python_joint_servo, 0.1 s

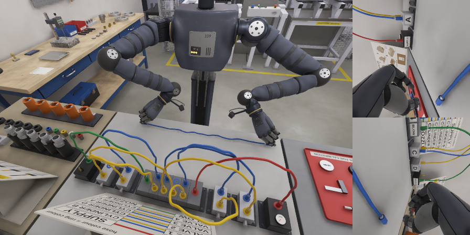R joints 89 22 -137 128 39 -115 104, 389 -248 68, 3 -77 -64, 100 -2 6, 10, tips 15 29 124, 15 64 125, 7 44 74, -10 40 66, -22 39 59. L joints 34 63 -77 132 -9 -105 51, 397 369 68, 5 77 -64, -100 1 -5, 10, tips 15 -29 124, 15 -65 125, 6 -43 74, -10 -41 66, -22 -39 59. Torso joints 764. Base. Camera 940 94 674, -69 -20 -70, -24 97 -4
right.servo_j([1.547, 0.376, -2.387, 2.234, 0.680, -2.012, 1.816])
right.gripper.move(0.010)
right.move_thumb(0.015, 0.029, 0.124)
right.move_index(0.015, 0.064, 0.125)
right.move_middle(0.007, 0.044, 0.074)
right.move_ring(-0.010, 0.040, 0.066)
right.move_little(-0.022, 0.039, 0.059)
left.servo_j([0.600, 1.100, -1.342, 2.307, -0.165, -1.833, 0.883])
left.gripper.move(0.010)
left.move_thumb(0.015, -0.029, 0.124)
left.move_index(0.015, -0.065, 0.125)
left.move_middle(0.006, -0.043, 0.074)
left.move_ring(-0.010, -0.041, 0.066)
left.move_little(-0.022, -0.039, 0.059)
torso.move(0.764)
base.move(0.000, 0.000, 0.000)

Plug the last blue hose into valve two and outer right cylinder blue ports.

right.servo_j([1.544, 0.323, -2.462, 2.268, 0.721, -2.012, 1.942])
right.move_little(-0.021, 0.040, 0.059)
left.servo_j([0.550, 1.129, -1.374, 2.340, -0.212, -1.844, 0.929])
left.move_thumb(0.014, -0.029, 0.125)
left.move_index(0.015, -0.065, 0.126)
left.move_little(-0.021, -0.039, 0.059)
